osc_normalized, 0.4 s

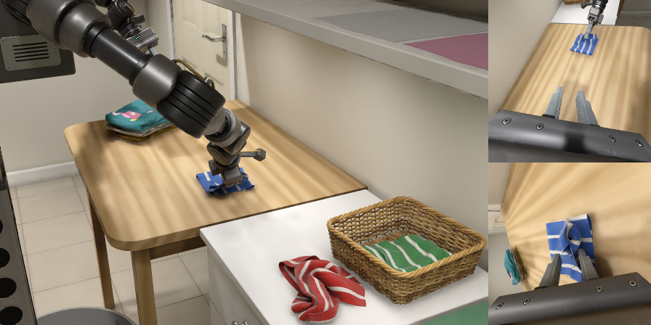R 487 -184 37, 25 64 -73, 0 -75 -66, 32. L 426 213 257, 33 -61 -72, -94 -12 -33, 26. Camera -36 -1467 691, 37 83 -40, 91 -42 -2

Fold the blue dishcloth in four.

[-0.012, -0.064, -0.005, -0.090, 0.011, -0.006, 0.41, 0.000, 0.000, 0.000, 0.000, 0.000, 0.000, 0.53]
